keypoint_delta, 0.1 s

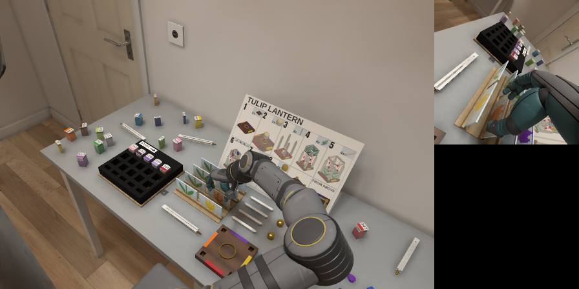R 37 723 611, 0 100 -1, -71 1 70, 50, tips 13 8 104, 18 71 105, 3 71 105. Base. Camera 1627, 3 65 76, 100 -5 0

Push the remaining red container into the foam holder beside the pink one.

R557499472489496474521503508t500500500i500500500m500500500
